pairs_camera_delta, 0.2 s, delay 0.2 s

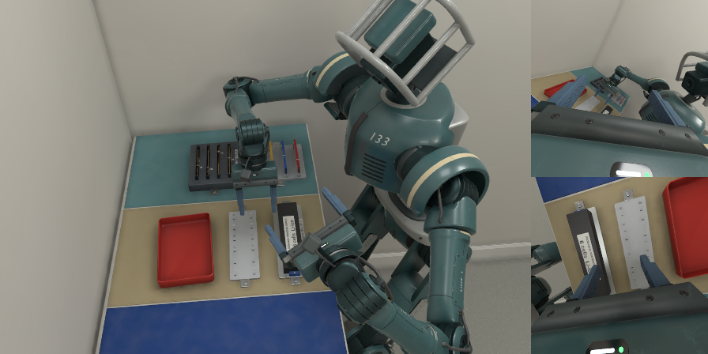R -19 80 1414, 7 90 43, -100 9 -1, 70. L 60 65 987, -41 -56 72, 84 -55 4, 110. Base. Camera 1996, -5 -72 -69

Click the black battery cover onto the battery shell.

done
